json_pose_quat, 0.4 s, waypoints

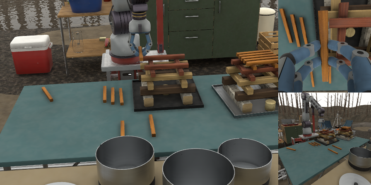R 637 66 215, 1 -1 -100, 1 100 -1, 10, tips 18 -13 146, 18 13 146, -18 13 146, -18 -13 146. Base. Camera 2272 8 820, -90 2 -44, 5 100 -4
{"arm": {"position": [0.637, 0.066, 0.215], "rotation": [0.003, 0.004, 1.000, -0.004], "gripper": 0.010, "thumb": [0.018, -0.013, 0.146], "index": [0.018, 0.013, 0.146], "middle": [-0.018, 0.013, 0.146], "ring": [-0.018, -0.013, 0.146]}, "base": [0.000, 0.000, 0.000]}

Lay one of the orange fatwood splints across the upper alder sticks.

{"arm": {"position": [0.641, 0.125, 0.207], "rotation": [0.002, 0.004, 1.000, 0.000], "gripper": 0.000, "thumb": [0.018, -0.004, 0.142], "index": [0.018, -0.003, 0.139], "middle": [-0.018, -0.003, 0.139], "ring": [-0.018, 0.002, 0.139]}}
